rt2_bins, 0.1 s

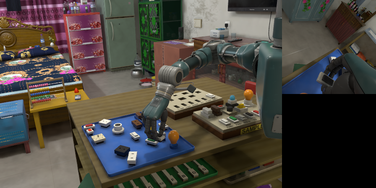R 424 -58 74, 1 0 -100, 40 92 0, 19, tips 15 29 124, 24 63 125, 7 63 125, -10 40 60, -21 40 55. Base. Camera 190 749 528, 32 -89 -33, -95 -32 -6

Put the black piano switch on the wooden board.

0 124 111 134 128 128 125 243 128 128 128 128 128 128 128 128 128 128 128 128 128 128 128 128 128 128
